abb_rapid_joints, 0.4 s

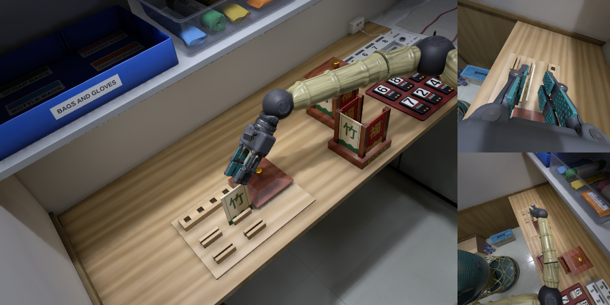R joints 92 17 90 89 113 44 -24, 755 289 1086, -1 77 -64, 100 -2 -4, 30. Torso joints 655. Camera 133 641 1901, 62 -34 -71, -61 -77 -17
MoveAbsJ [92.4,16.5,90.3,89.0,112.6,44.2,-24.0], vmax, fine, tool0;
g_MoveTo 30.0;
Set_torso [655.2];

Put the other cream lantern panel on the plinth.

MoveAbsJ [91.3,14.9,89.5,87.8,111.9,43.3,-23.8], vmax, fine, tool0;
